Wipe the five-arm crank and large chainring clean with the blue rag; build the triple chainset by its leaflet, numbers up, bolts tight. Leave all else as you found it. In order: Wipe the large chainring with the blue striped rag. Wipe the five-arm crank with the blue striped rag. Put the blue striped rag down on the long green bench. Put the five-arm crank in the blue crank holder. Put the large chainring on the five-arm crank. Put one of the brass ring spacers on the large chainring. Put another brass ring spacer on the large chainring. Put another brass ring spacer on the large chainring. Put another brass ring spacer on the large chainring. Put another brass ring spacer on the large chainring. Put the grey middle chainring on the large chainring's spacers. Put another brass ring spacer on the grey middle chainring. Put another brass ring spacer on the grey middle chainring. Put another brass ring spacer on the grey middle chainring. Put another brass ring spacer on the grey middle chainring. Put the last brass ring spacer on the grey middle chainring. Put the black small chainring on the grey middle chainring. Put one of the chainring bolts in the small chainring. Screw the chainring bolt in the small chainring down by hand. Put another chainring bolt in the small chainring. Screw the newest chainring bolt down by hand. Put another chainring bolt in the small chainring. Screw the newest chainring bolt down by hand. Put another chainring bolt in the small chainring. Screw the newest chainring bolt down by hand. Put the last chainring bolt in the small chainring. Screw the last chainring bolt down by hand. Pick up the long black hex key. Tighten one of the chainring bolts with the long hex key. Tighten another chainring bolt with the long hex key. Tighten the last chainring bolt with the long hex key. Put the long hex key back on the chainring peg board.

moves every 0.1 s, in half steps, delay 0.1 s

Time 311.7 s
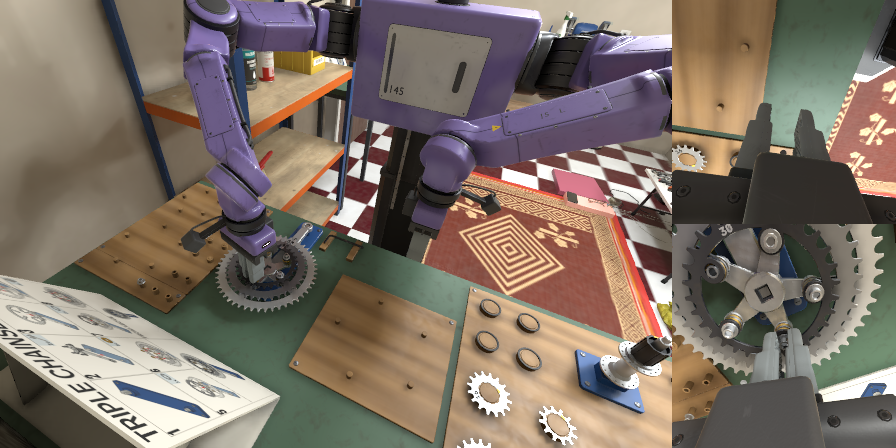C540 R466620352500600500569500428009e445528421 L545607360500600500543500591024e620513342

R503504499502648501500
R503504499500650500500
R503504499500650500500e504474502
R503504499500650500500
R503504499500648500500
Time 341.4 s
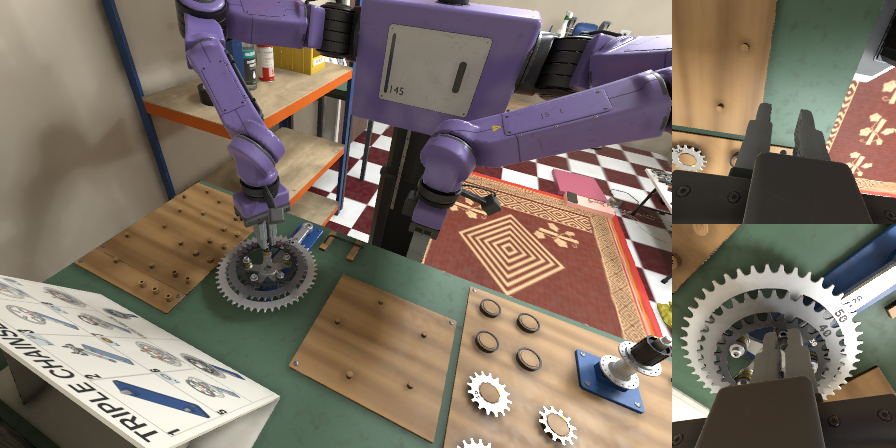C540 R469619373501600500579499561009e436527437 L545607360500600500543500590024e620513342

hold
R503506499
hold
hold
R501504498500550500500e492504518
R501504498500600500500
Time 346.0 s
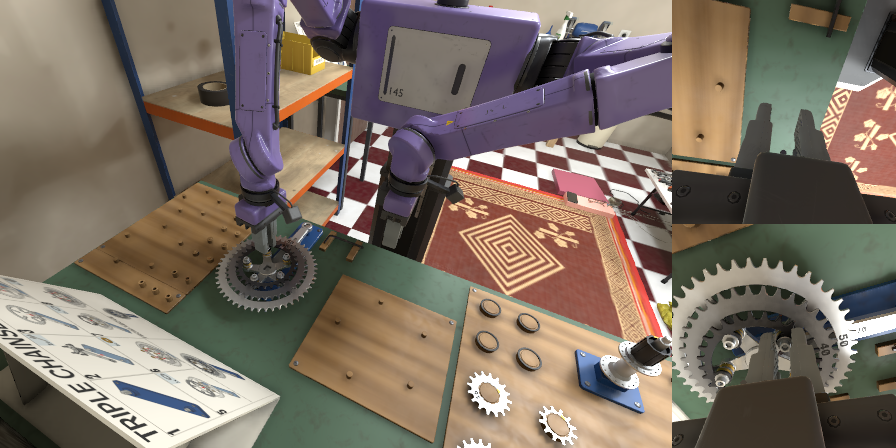C540 R468621373500600500542500591015e476492412 L533612375500600500543500590024e601514342

R503502497500352500500 L441560582e372544539
R503502499500352500500 L460568553e403550533
R503502499500352500500 L482568527e433550524
R503502499500352500500 L497550507e461538514
R505502498500352500500 L503528499
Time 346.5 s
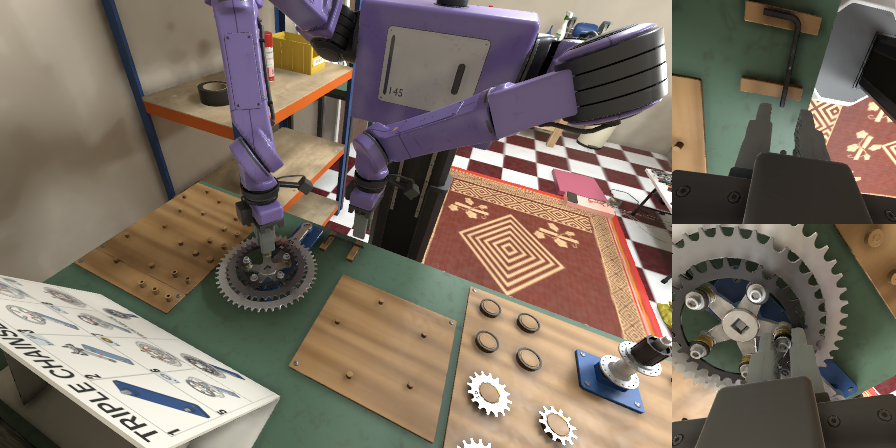C540 R468621373500600499437501578016e461497418 L521624391500600500543500591024e580522348

R503502497500352500500
R503502499500352500500e435546546 L503504497
R500502500500352500500
R501500498500350500500e444546546
R503500499500350500500
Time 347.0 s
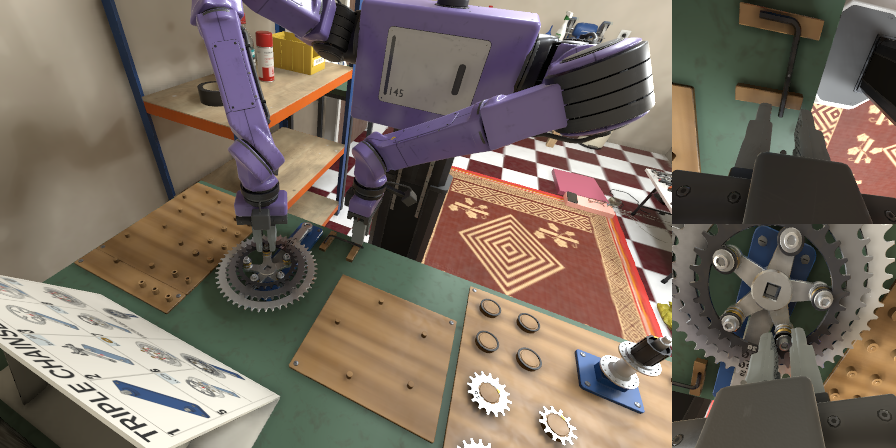C540 R469621373501600500403501478015e449505425 L521627391500600500543500590024e580524348

R503502499500350500500e454546541
R503502499500352500500
R501502498500352500500e462546538
R501502498500352500500
R501502498499350502500
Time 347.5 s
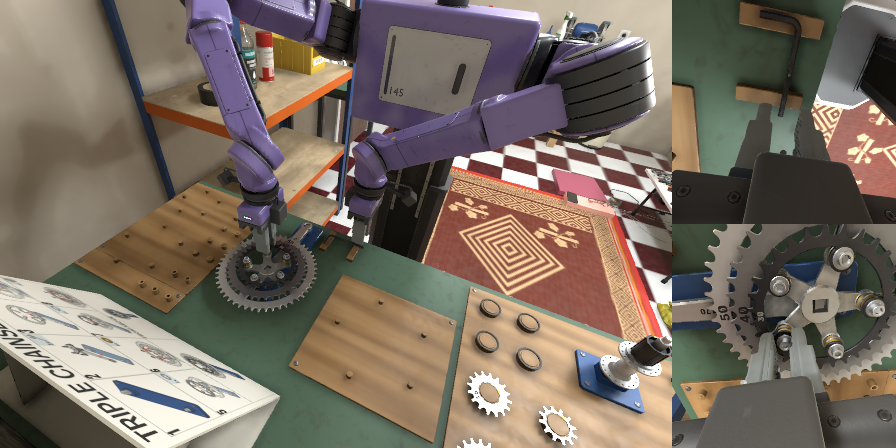C540 R469621372501600501477501403015e443514430 L521627391500600500543500590024e580524348

R503502499498350499500e475532533
R503502499498350499500e474536535
R502502501500352500500
R503502499500352500500e477534534
R503502499500350500500
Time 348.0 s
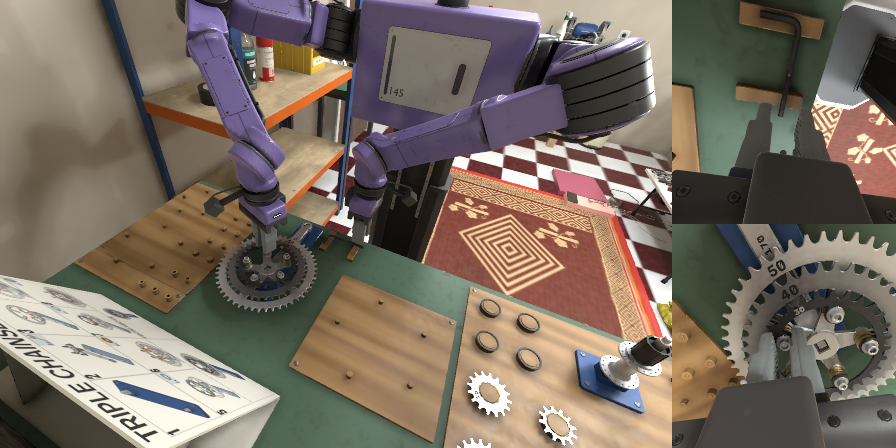C540 R469621373500600501578500437015e439520433 L522627391500600500543500590024e580524347

R503502499500350500500
R501502498500350500500e483528530
R503502499500368500485
R503502499500450500500
R503502499500546500500e493498517
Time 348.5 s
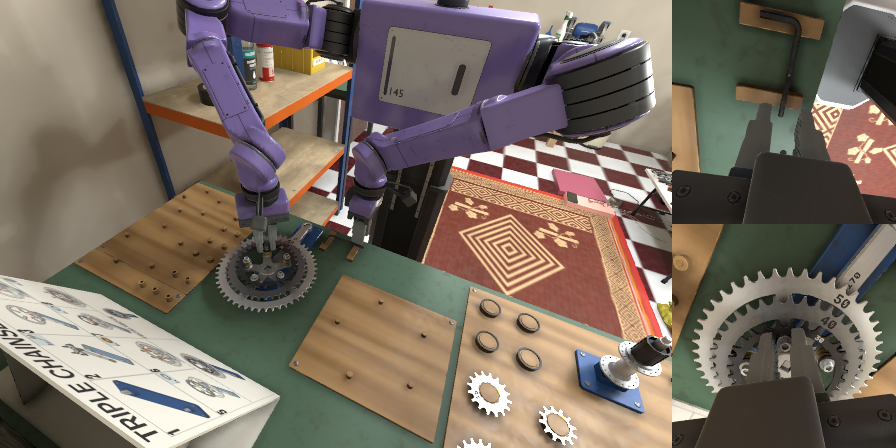C540 R469621372499600500591500540014e437525435 L522627391500600500543500590024e580524347

R501502498500618500500
R501502498500644500500e498486510
R501502498500650500500
R501502498500650500500e498484510
R501502498500650500500
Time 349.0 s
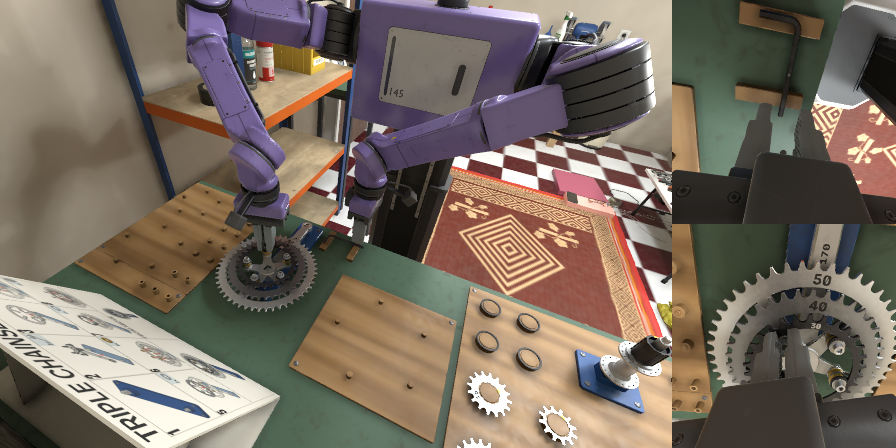C540 R469621373500600500597500476008e438522434 L522627391500600500543500590024e580525347

R501502498502650501500e499482506
R501502498502650501500
R501502498502650501500e502480505
R500502500501648503500
R500502500501648503500
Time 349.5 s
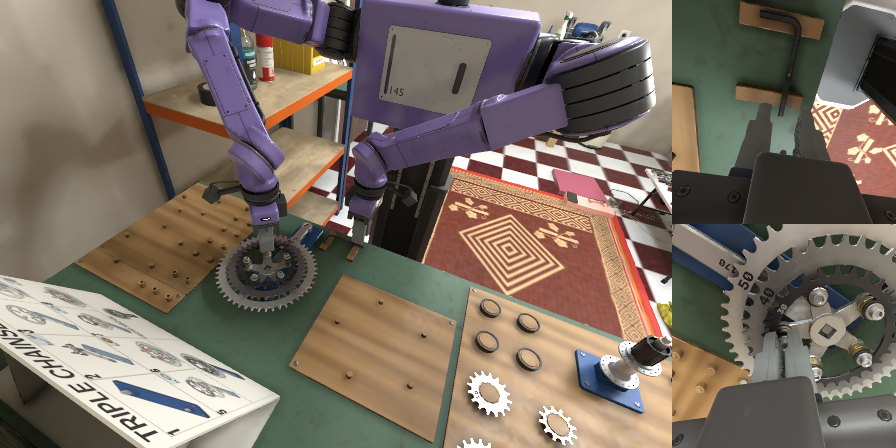C540 R469621372501600500521500402008e441516431 L522627391500600500543500591024e580524348

R500502500502648501500e512470498
R500502500502650501500
R500502500500650500500e514470497
R500502500502650501500
R500502500502650501500e521468492
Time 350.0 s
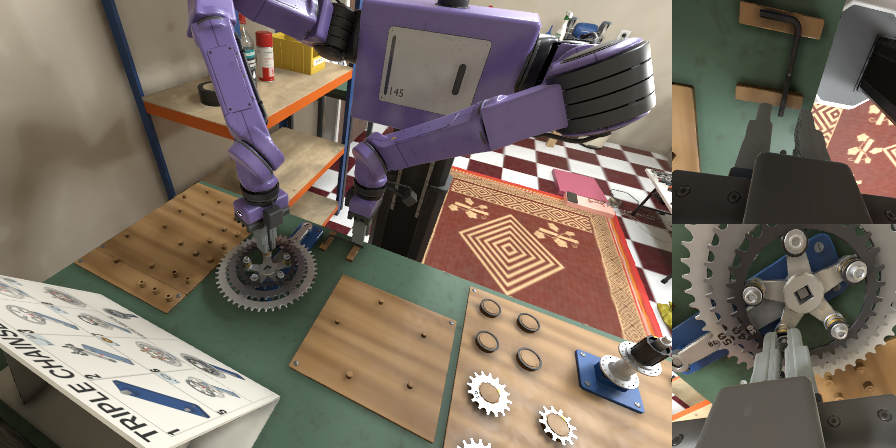C540 R469621372501600500421500438008e446509427 L522627391500600500543500590024e580524347

R500502500502650501500
R500502500502650501500e532464485
R500502500502650501500
R502502501502650501500e540466482
R502502501501648503500
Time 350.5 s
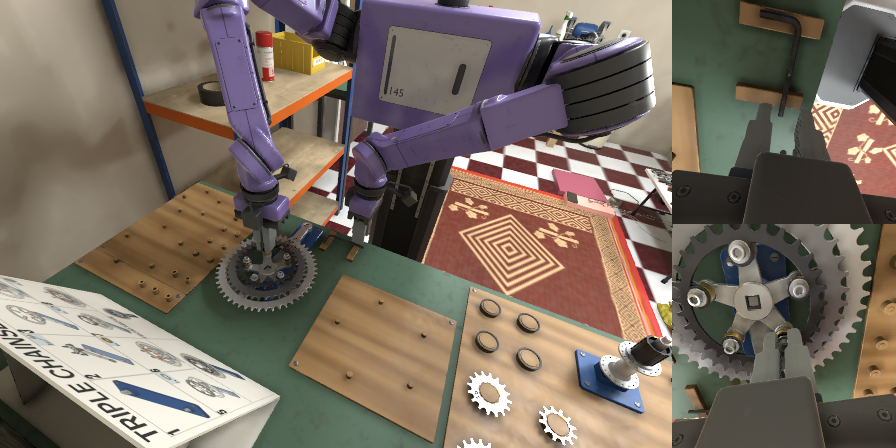C540 R469621372501600499410501544008e455501421 L522627391500600500543500590024e580524348

R502502501499648502500
R502502501499648502500e545476480
R500502500500650500500
R500502500502650501500
R501502498500650500500
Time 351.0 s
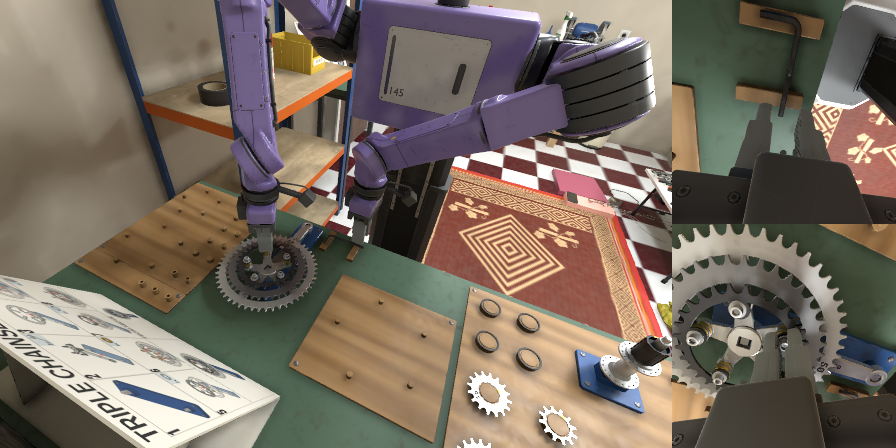C540 R469621372500600499500501600008e469494415 L522627391500600500543500590024e580524348

R501502498502648501500
R501502498501648503500e536496487
R501502498501640503500e539498486
R501500498499600502500
hold
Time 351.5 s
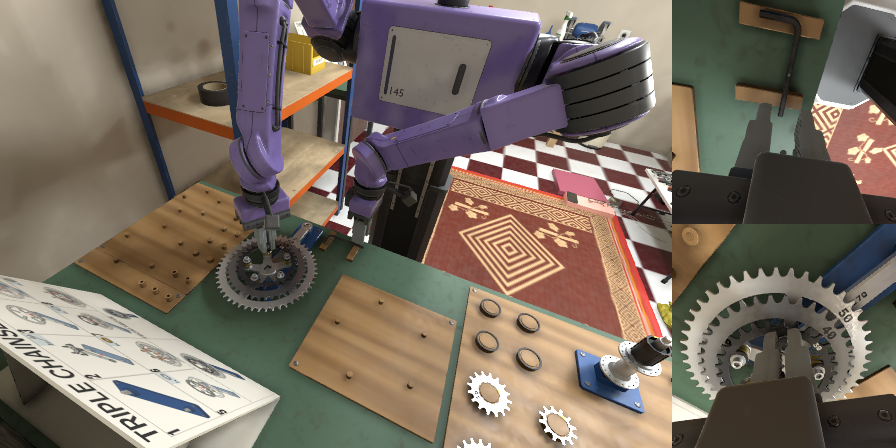C540 R469621373500600501590500544008e481492410 L522627391500600500543500590024e580524348

hold
hold
hold
hold
R501500498500450500510 L503514499
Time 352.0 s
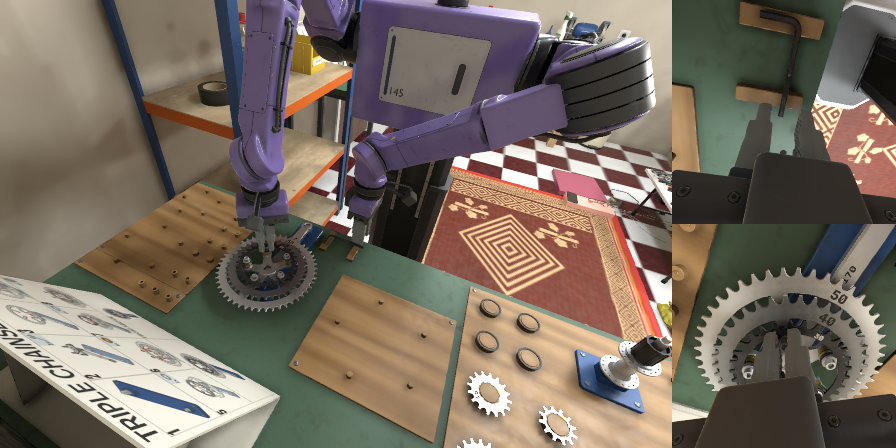C540 R469621373500600500597500523008e484492409 L522627391500600500543500590024e580524348

R501500498500400500507 L503524499
R501502498500362500500 L503534499
R503502499500352500500 L501534498498502499500
R503502499500352500500 L502530496
R503500499500350500500 L503526497
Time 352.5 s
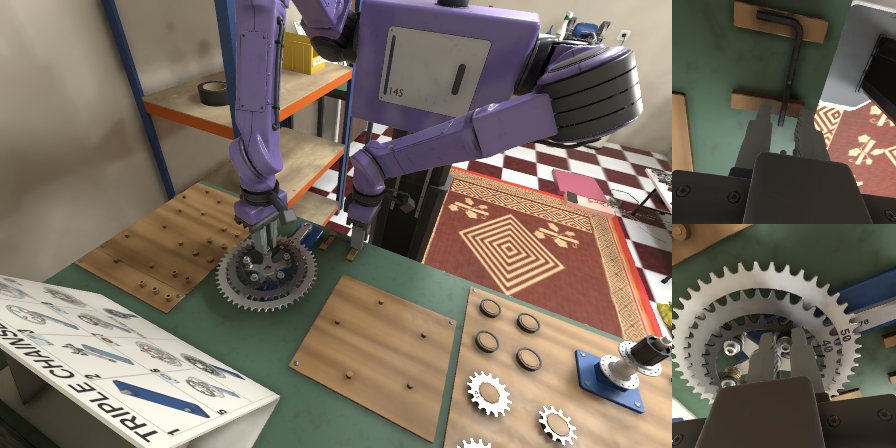C540 R469621372500600500552500585015e478492411 L521632391500600500543500590024e578527348

R503502499500352500500e419518537
R503502499500352500500 L503510499500500500476
R503502499500352500500e412528543
R501502498500350500500
R501502498500350500500
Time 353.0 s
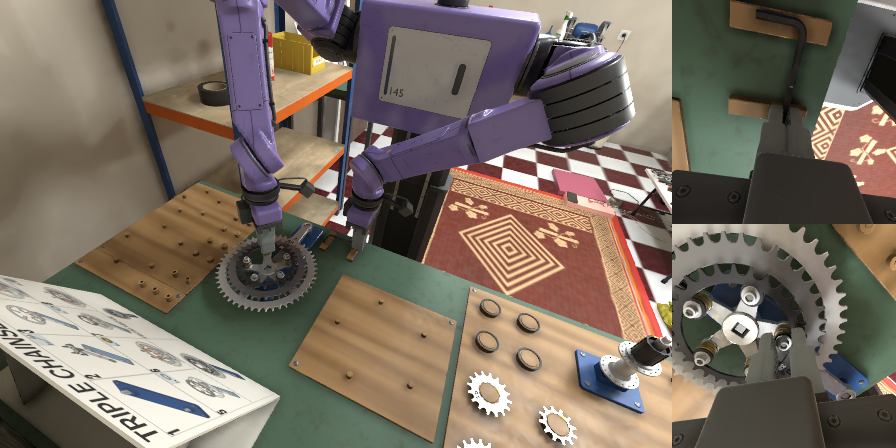C540 R469621373500600500446500584015e465495416 L521634390500600500543500590005e577528348

R501502498500352500500e423542548
R503502499500352500500
R503502499500352500500e429548550 L503502499
R503502499500352500500 L503484499e491496505
R501502498500352500500 L503464499501494503500
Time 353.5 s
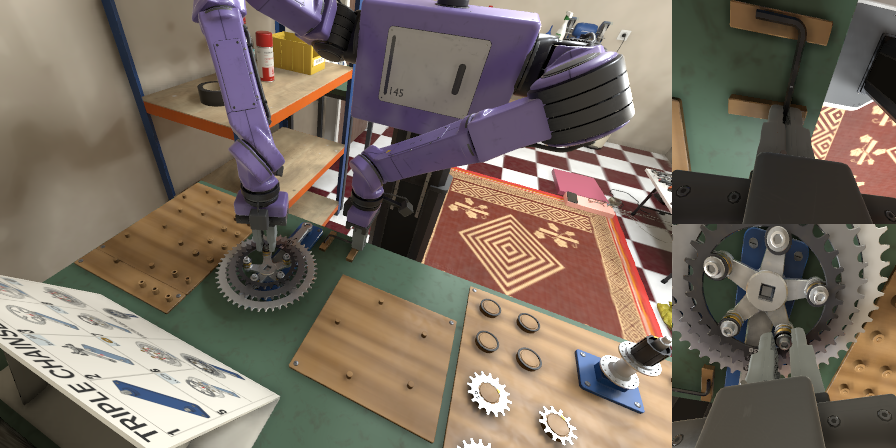C540 R469621373501600500401501488015e452503423 L521634390500600500543500590004e577528349

R501502498500352500500 L501436498506470507500
R503502499500350500500e457542540 L501420494511442511500
R503500499500350500500 L497412481514420513500
R503500499500350500500e461544540 L493416465516410513500e547446492
R501502498500352500500 L489424445517408516500e551454491
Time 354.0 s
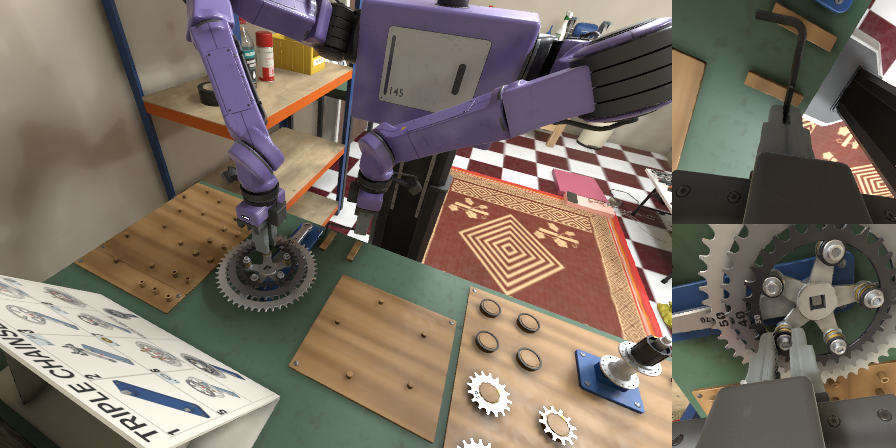C540 R469621373501600501467501406015e444512428 L521619389493600504511497599004e584519346

R501502498498352499500 L486434431517408516500e554466490
R501502498498352499500 L486440420517408516500
R503502499500350500500 L485442418517408516500
R503502499500350500500e478534532 L486442416515408515500e534460506
R503502497500350500500 L486444416515410515500e527462509
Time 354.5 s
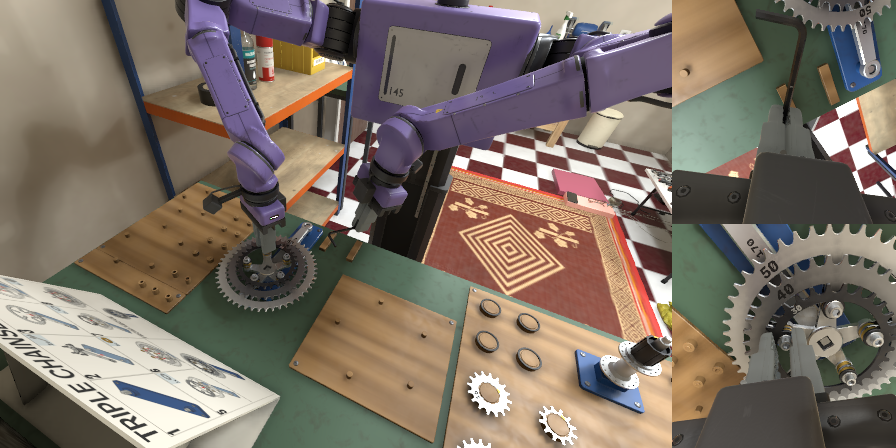C540 R469621373500600501570500428015e440518432 L517605374477597507446482582004e600510344

R501502498500350500500 L487446418515414515500e519464512
R503502499500350500500 L488452425513422514500e507466514
R500502500500352500500 L493466449509446510500
R503502499500368500485 L498484473
R503502499500450500500e487512525
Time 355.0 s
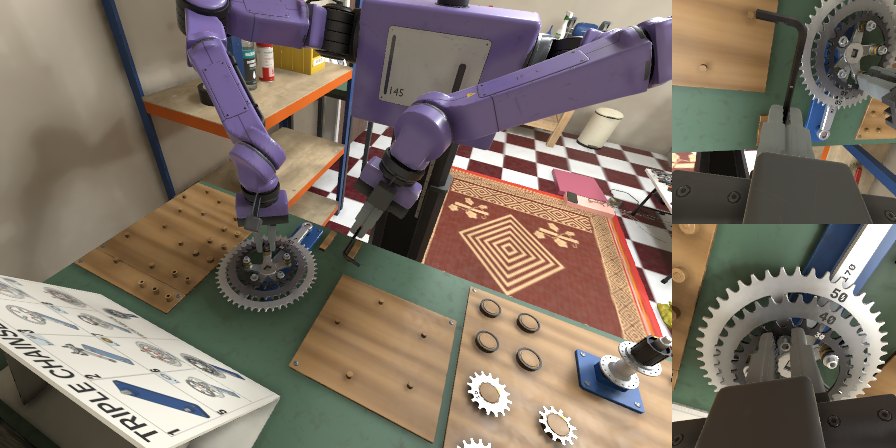C540 R469621372499600501595501531015e438524435 L514594359466594500413469539004e609503345

R501502498500544500500
R501502498498618499500
R501502498500644500500e498484510
R503502499500650500500
R501502498500650500500e498486510
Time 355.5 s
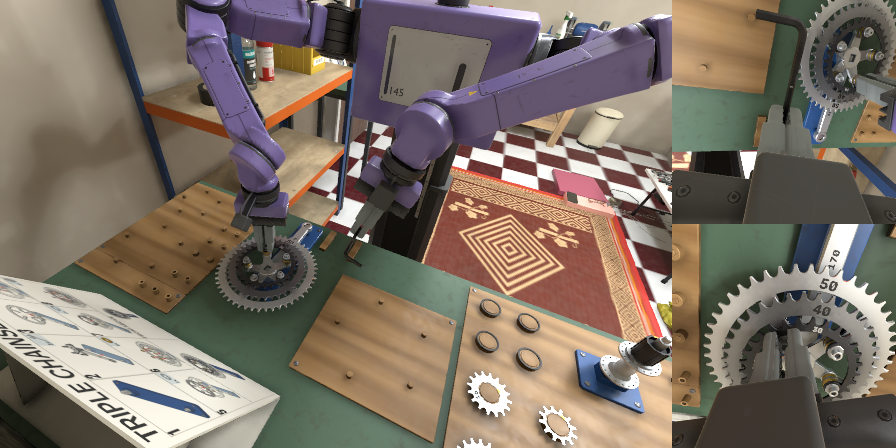C540 R469621372500600500599500487008e438523434 L514594359465594499413468538004e609503345

R501502498500650500500
R501502498502650501500
R501502498502650501500e506472502
R500502500502650501500
R500502500501650503500e505476504
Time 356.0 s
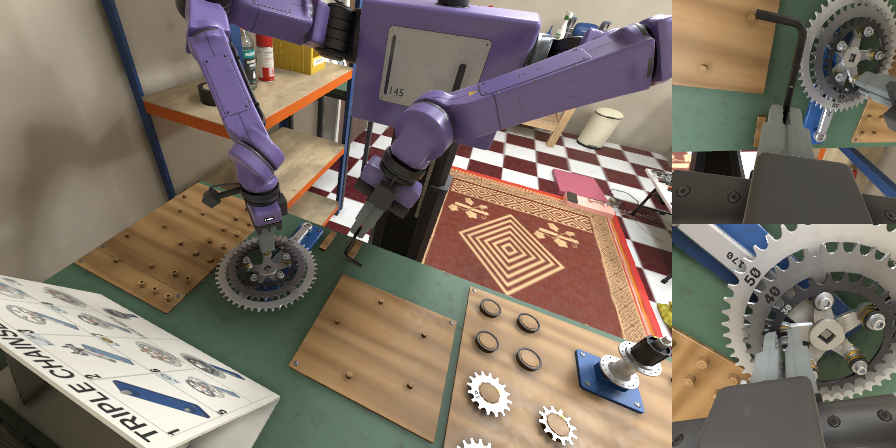C540 R469621372501600500532500405008e441517432 L514594359466594499413468538004e609503345

R500502500502650501500
R500502500502650501500
R500502500502650501500e515468495
R500502500502648501500
R500502500502648501500e518468493
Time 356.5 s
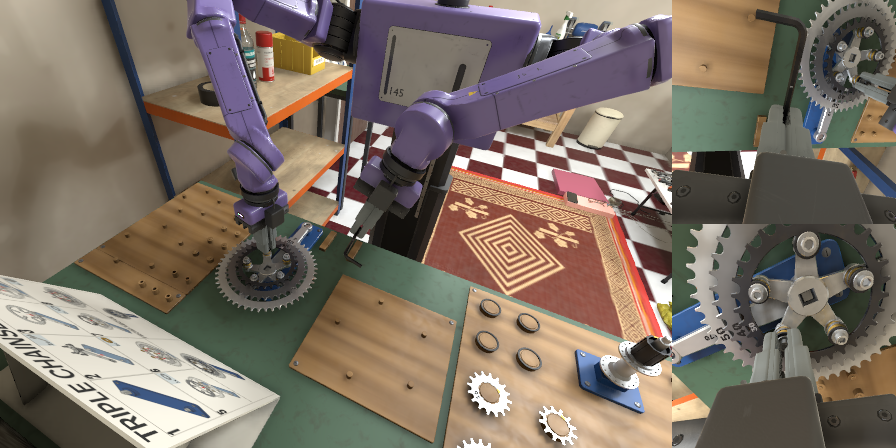C540 R469621372501600500428501430008e445510428 L514594359466594499413468538004e609503345

R500502500502648501500
R502502501502650501500e530464487
R502502501502650501500
R502502501502650501500e538466483
R502502501502650501500
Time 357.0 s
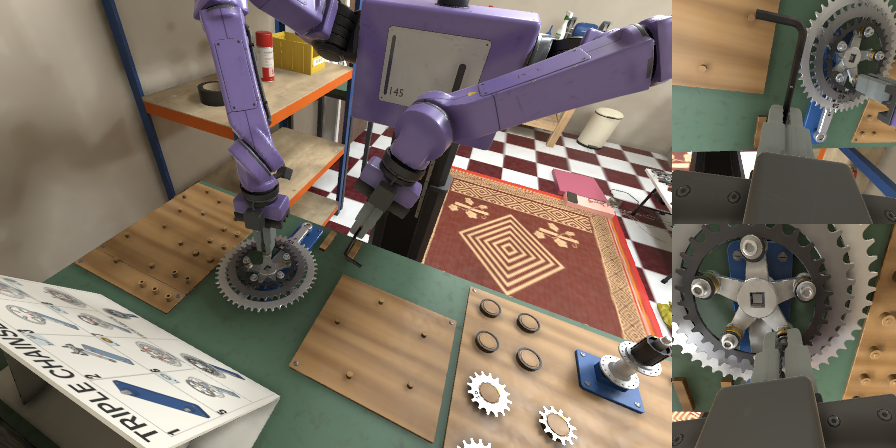C540 R469621372501600499406501533008e454502422 L514594359466594499413468538004e609503345

R502502501502650501500
R502502501502650501500e546474478
R500502500501648503500
R500502500501648503500
R500502500499648502500e542486483
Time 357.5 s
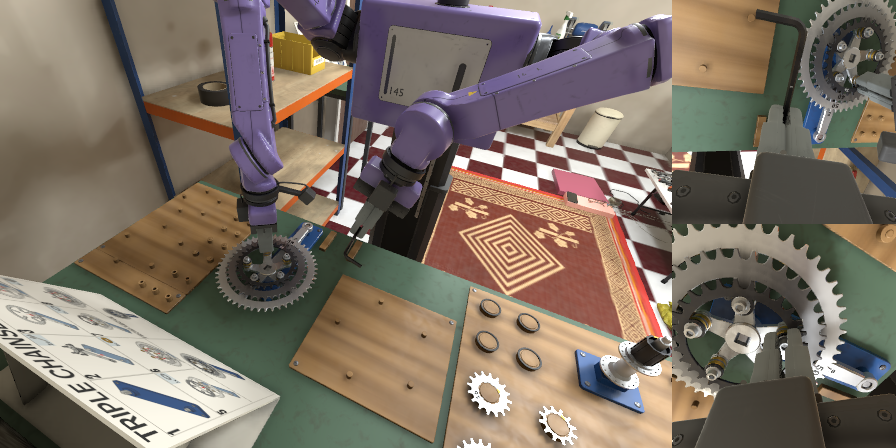C540 R469621372500600500489500599008e467495415 L514594359466594499413468538004e609503345

R501502498499648502500
R501502498499648502500
R501502498502648501500
R501502498500642500500
R501502498499600502500
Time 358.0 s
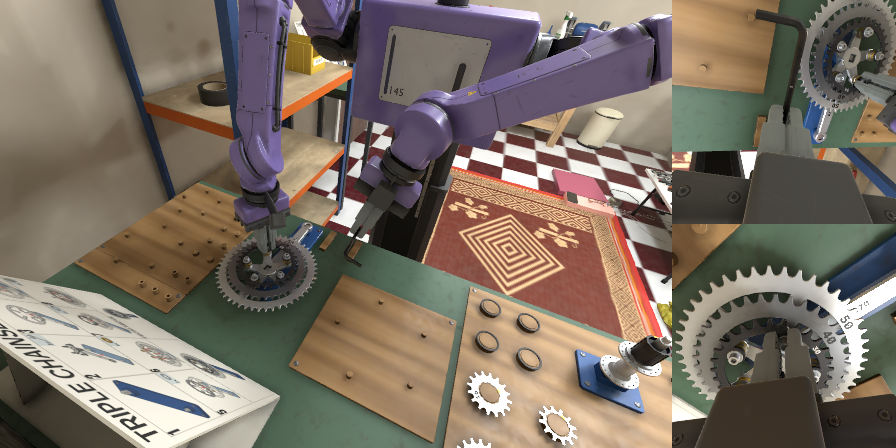C540 R469621373500600500584500554008e480492410 L514594359466594499413468538004e609503345

R501500498499552502500
hold
hold
hold
R501500498500448500510
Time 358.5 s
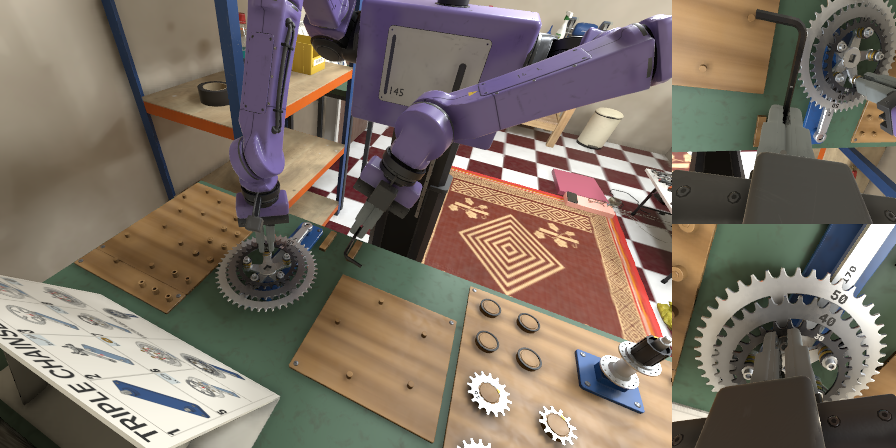C540 R469621373500600500597500523008e485492408 L514594359466594499413468538004e609503345

R501500498500400500507
R501502498500360500500
R503502499500352500500
R503502499500350500500
R503500499500350500500e422514534
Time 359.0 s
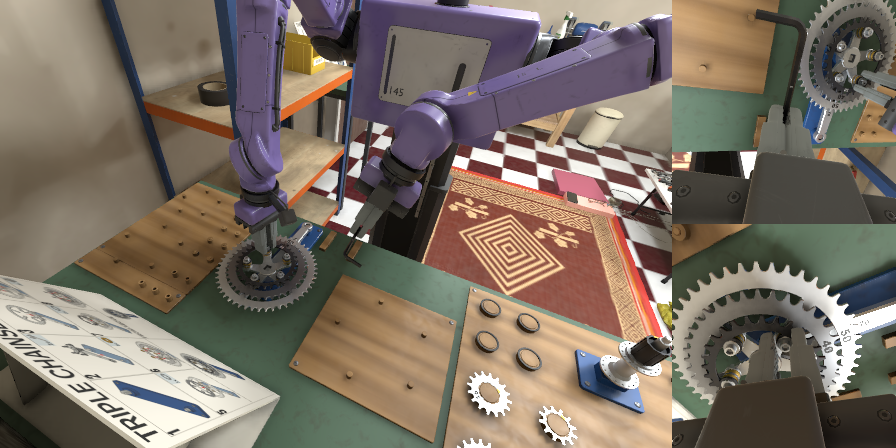C540 R469621373500600500552500585015e479492410 L514594359466594499413468538004e609503345

R503502499500350500500
R503502499500352500500e416522540
R503502499500352500500
R503502499500352500500e416530545
R503502499500352500500
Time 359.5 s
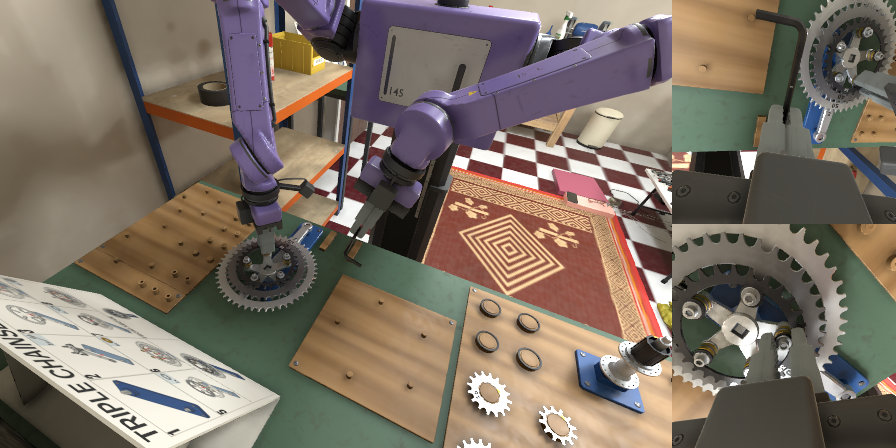C540 R469621373500600500446500584015e466495416 L514594359466594499413468538004e609503345

R503502499500352500500e419540548
R501500498500352500500
R501502498500352500500e428548547
R501502498500352500500
R503502499500350500500
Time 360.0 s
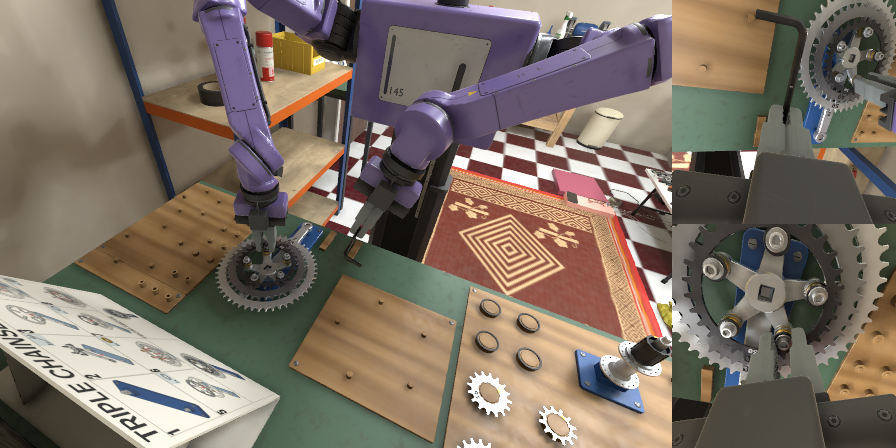C540 R469621373501600500401501489015e453503423 L514594359466594499413468538004e609503345

R503502499500350500500e449546543
R503502499500350500500
R501502498500352500500
R501500498498352499500e461542540
R503502499498352499500
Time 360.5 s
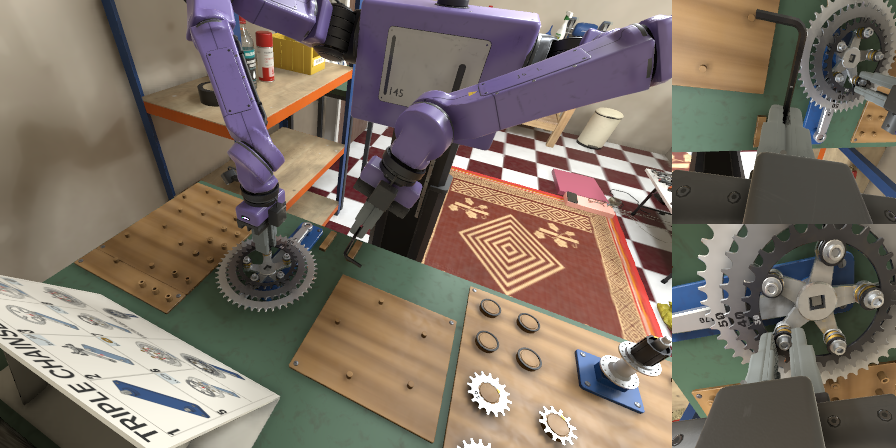C540 R469621372501600501467501406015e445511428 L514594359466594499413468538004e609503345

R503502499500350500500e467540536
R503502499500350500500
R501502498500350500500e473538534
R503502499500352500500
R501502498500352500500
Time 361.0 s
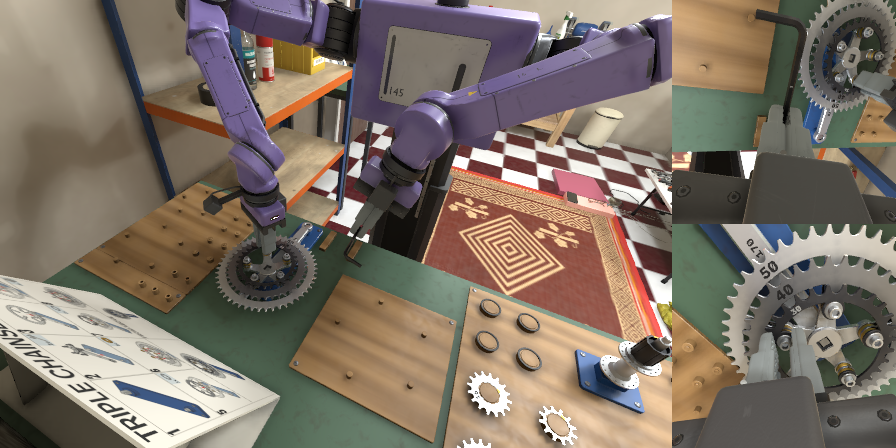C540 R469621373500600501570501429015e440518432 L514594359466594499413468538004e609503345

R503502499500350500500e476532536
R503502499500350500500
R503502499498350499500
R501502498498368499485e481528533
R503502499500450500500
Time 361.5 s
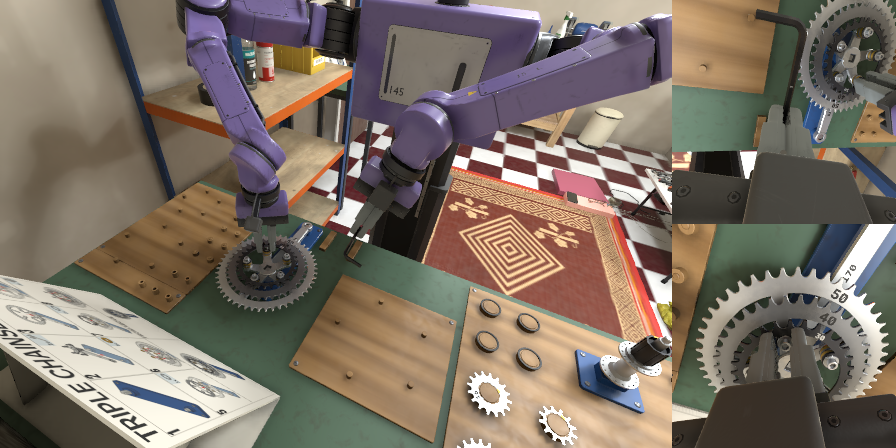C540 R469621372500600500595500531012e438524434 L514594359466594499413468538004e609503345

R501502498500546500500
R501502498500618500500
R501502498500644500500e498484510
R501502498500650500500
R501502498500650500500
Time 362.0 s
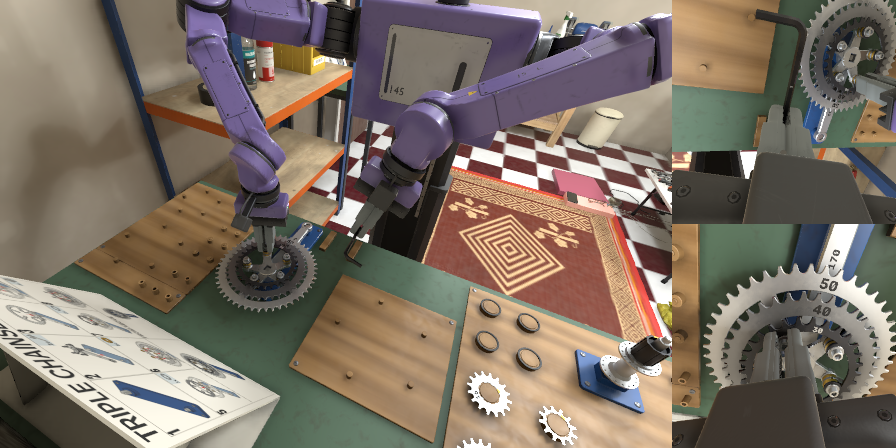C540 R469621372500600500599500487008e438523434 L514594359466594499413468538004e609503345

R501502498500650500500e501480507
R501502498502650501500
R500502500502650501500
R500502500502650501500e506474501
R500502500502648501500
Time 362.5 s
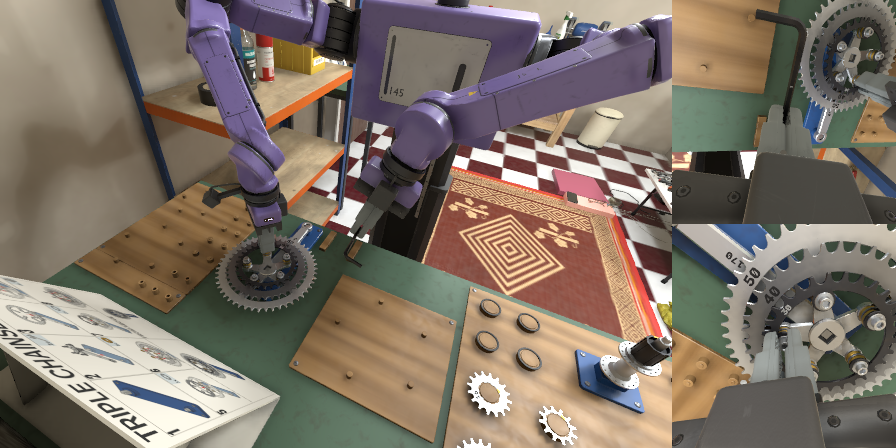C540 R469622372501600500531500405008e441517431 L514594359466594499413468538004e609503345

R500502500502648501500e509474499
R500502500502650501500
R500502500502650501500e515470495
R500502500502650501500
R500502500502650501500e521468492
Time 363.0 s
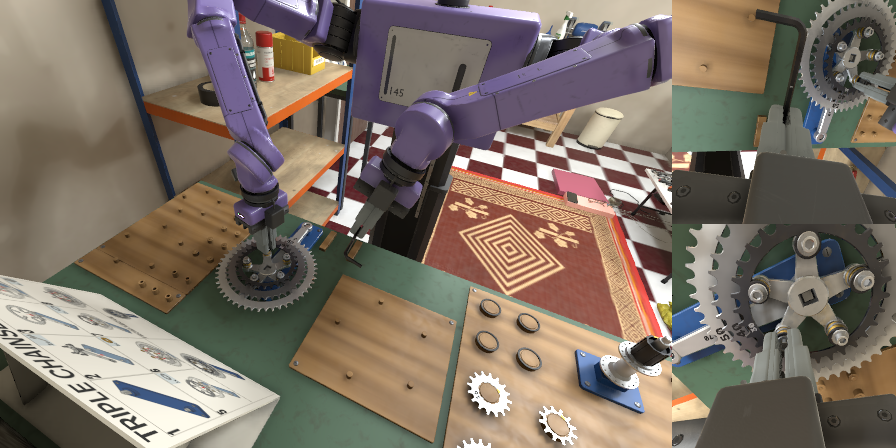C540 R469622372501600500429501430008e446510427 L514594359466594499413468538004e609503345

R500502500502650501500
R500502500502650501500e530466487
R502502501502648501500
R502502501502648501500e538466482
R502502501502648501500
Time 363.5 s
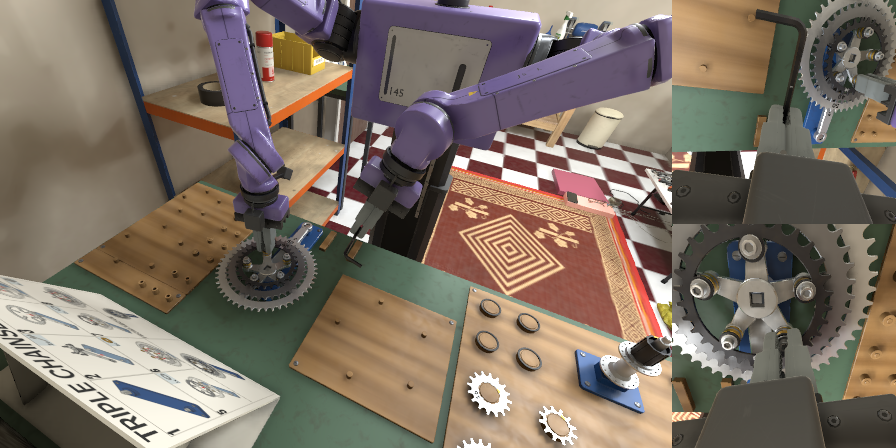C540 R469622372501600499406501533008e454502422 L514594359466594499413468538004e609503345

R502502501502650501500e545472480
R500502500501650503500
R500500500501650503500
R500500500501650503500e543484481
R500500500500648500500
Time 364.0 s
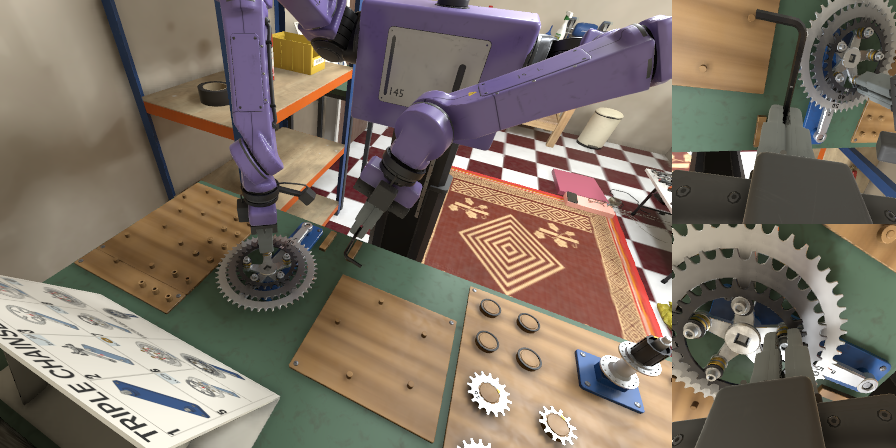C540 R469622372500600500489500599008e468495415 L514594359466594499413468538004e609503345

R501500498500648500500
R501500498499648502500
R501500498501650503500
R501500498501642503500
R501500498501600503500
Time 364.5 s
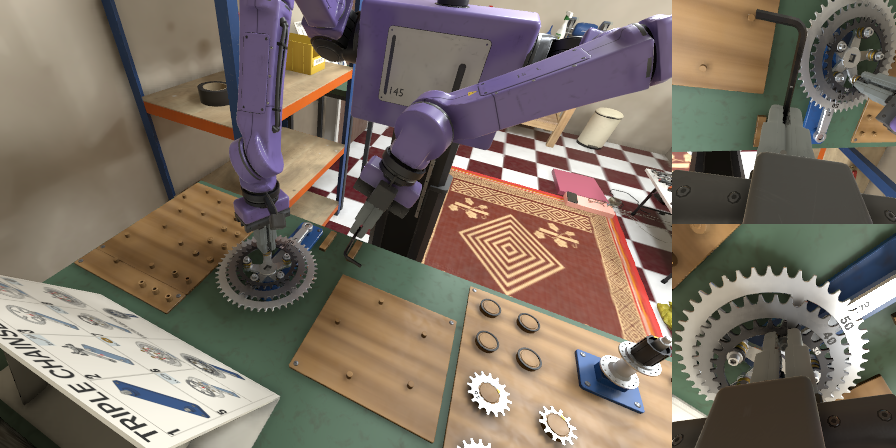C540 R469622373500600500584500554009e481492410 L514594359466594499413468538004e609503345

R501500498499552502500e493502501
hold
hold
hold
R501500498500500500513
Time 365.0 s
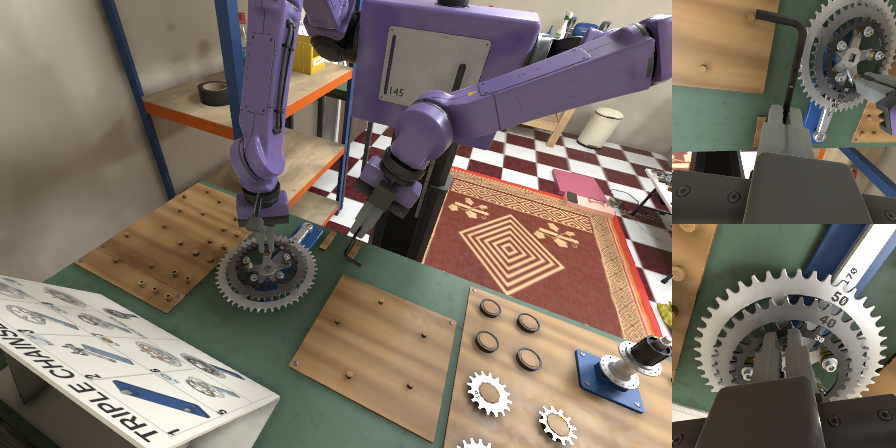C540 R469622373499600500597501523009e485492408 L514594359466594499413468538004e609503345

hold
hold
R503502499
R503498499501500498500
R507476499498502488500
R513450495496508474500
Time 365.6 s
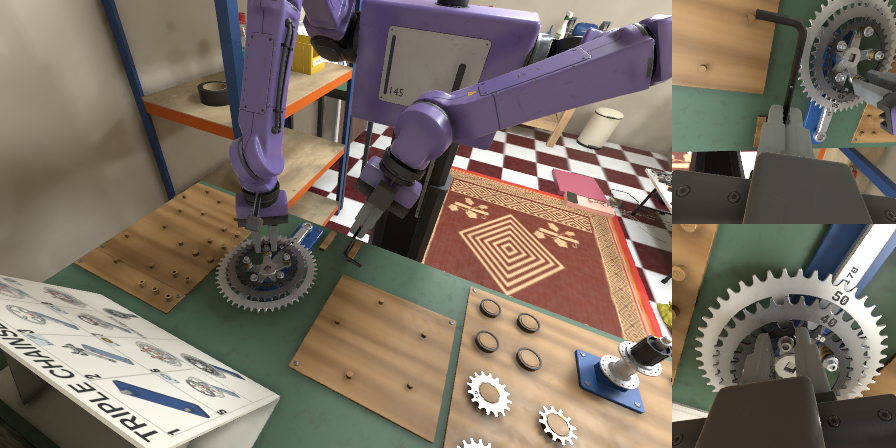C540 R469622373500600500597500523022e485492408 L514594359466594499413468538004e609503345

R539426484491518449500
R570416469488528421500
R601416452484534400500
R618420442482538390500
R623424435482538390500
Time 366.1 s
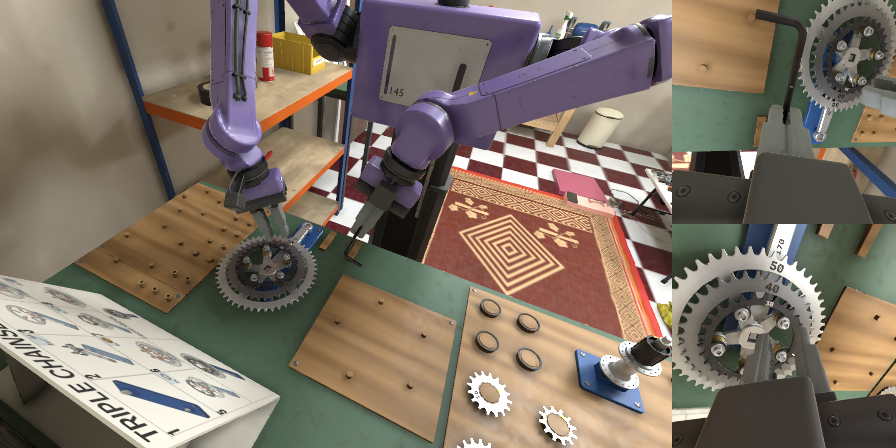C540 R479607368538592491592463510022e463490423 L514594359465594499413468538004e609503345

R617424435483536393500
R599432442483532406500
R577442452487528423500
R546464469491520450500
R522482483496510474500
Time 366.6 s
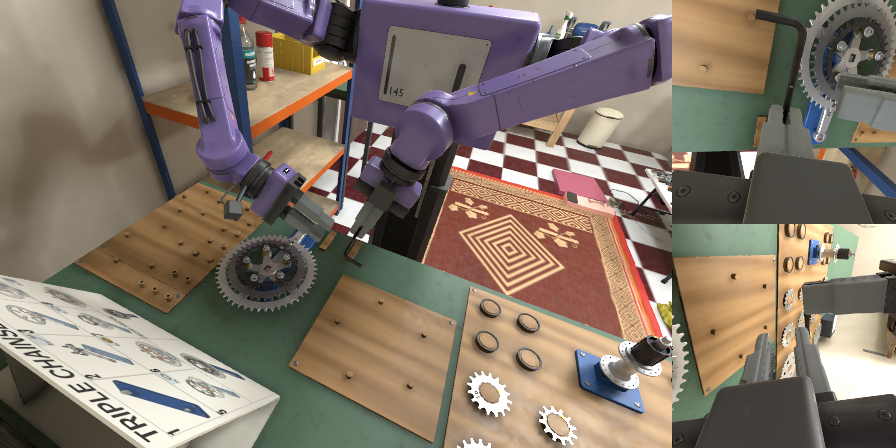C540 R502592356584543467545411500022e441512433 L514594359466594499413468538004e609503345

R509496495
hold
hold
R518510493e492518508
R534516486498500499500
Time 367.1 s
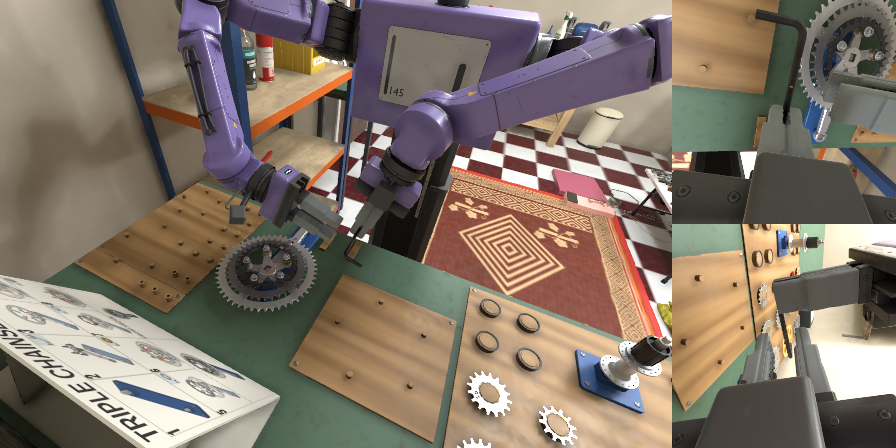C540 R504589354587532462535406500022e439517434 L514594359466594499413468538004e609503345

R545520480
R545518480
R538514483
R531512489
R518508493
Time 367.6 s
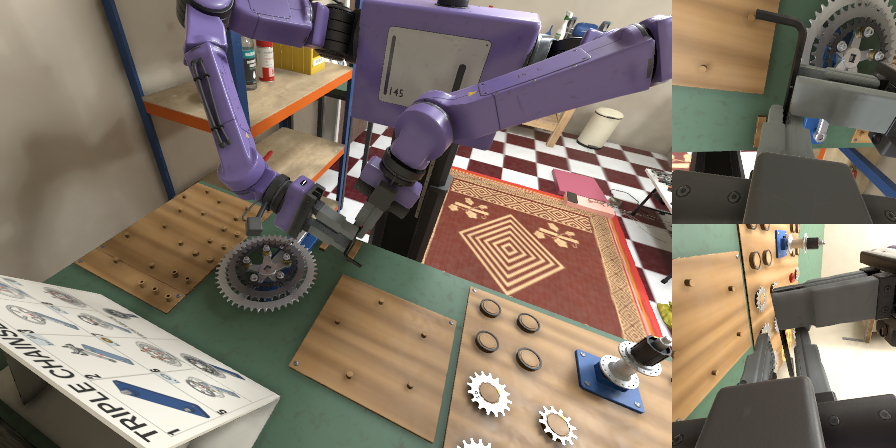C540 R512593351587532462535406501022e441521430 L514594359466594499413468538004e609503345

hold
hold
hold
R503502499500500500478
hold
